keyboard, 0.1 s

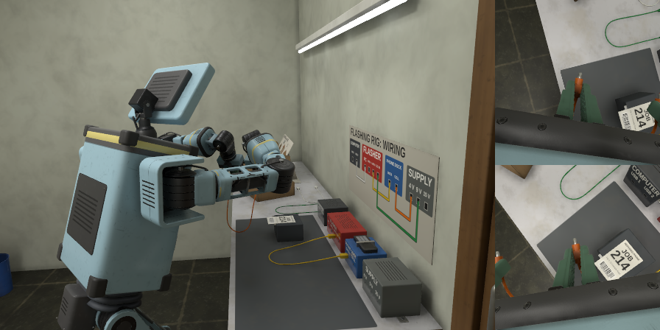R 47 408 1483, 18 89 42, 91 1 -41, 11. L -72 411 1543, 20 88 44, 91 0 -42, 11. Base. Camera 647, -1 23 97, 100 6 0

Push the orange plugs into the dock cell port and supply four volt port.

R> x11 L> x11 B 1 -1 -1.6
